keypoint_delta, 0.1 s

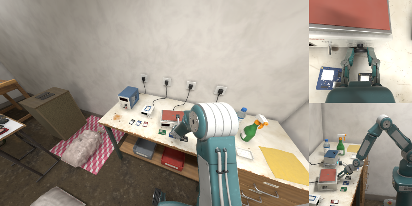R 201 656 514, 29 67 68, 95 -30 -11, 25. Camera 1495, 0 62 78, 100 0 0

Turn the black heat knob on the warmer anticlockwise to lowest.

R480508505545491495526477497
